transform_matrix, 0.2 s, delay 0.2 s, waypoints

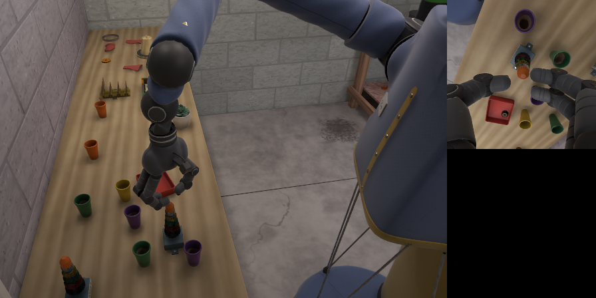R 658 166 912, 0 0 -100, 66 75 0, 28, tips 0 -27 159, 15 21 159, -15 25 161. Camera 431 787 1556, 12 -79 -60, -99 -15 1
matrix: -0.752 0.659 0.004 0.658 0.659 0.752 -0.002 0.166 -0.004 0.002 -1.000 0.912; gripper: 0.028; thumb: 0.000 -0.027 0.159; index: 0.015 0.021 0.159; middle: -0.015 0.025 0.161

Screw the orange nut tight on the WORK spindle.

matrix: -0.749 0.648 0.135 0.633 0.661 0.745 0.089 0.148 -0.043 0.156 -0.987 0.965; gripper: 0.038; thumb: 0.000 -0.032 0.159; index: 0.015 0.030 0.160; middle: -0.015 0.030 0.160
